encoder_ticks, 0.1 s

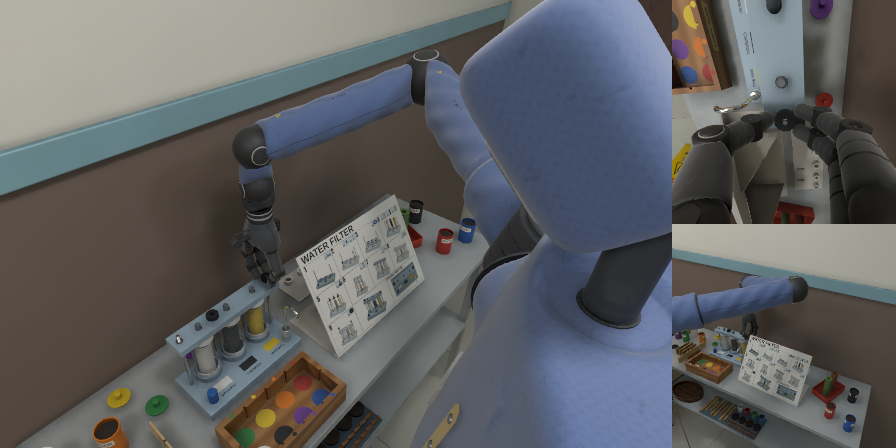R joints 106 60 -115 117 -77 2 170, 652 -393 1062, 0 0 -100, 91 -41 0, 26, tips 0 -25 177, 15 23 178, -15 23 178. Torso joints 843. Base. Camera 148 291 1822, 34 -74 -58, -91 -42 2
3258,2727,737,3374,1177,2074,3978,26,0,-25,177,15,23,178,-15,23,178,843,0,0,2048

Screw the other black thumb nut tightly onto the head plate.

3259,2727,737,3375,1177,2074,3978,29,0,-26,177,15,25,178,-15,25,178,843,0,0,2048
